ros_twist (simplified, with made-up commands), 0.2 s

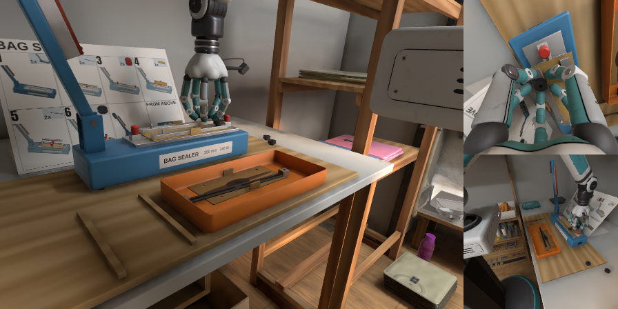R 634 86 113, 0 0 -100, -27 96 0, 35, tips 0 -26 147, 24 -8 146, 15 20 146, -15 21 147, -25 -8 146. Base. Camera 34 494 264, 72 -61 -33, -63 -78 6

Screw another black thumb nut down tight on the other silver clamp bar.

twist: {linear: {x: 0.000, y: -0.004, z: 0.000}, angular: {x: 0.01, y: -0.04, z: 1.99}}
gripper: {position: 0.035}
thumb: {thumb_x: 0.000, thumb_y: 0.000, thumb_z: 0.000}
index: {index_x: 0.000, index_y: 0.000, index_z: 0.000}
middle: {middle_x: 0.000, middle_y: 0.000, middle_z: 0.000}
ring: {ring_x: 0.000, ring_y: 0.000, ring_z: 0.000}
little: {little_x: 0.000, little_y: 0.000, little_z: 0.000}
cmd_vel: {linear: {x: 0.000, y: 0.000}, angular: {z: 0.00}}
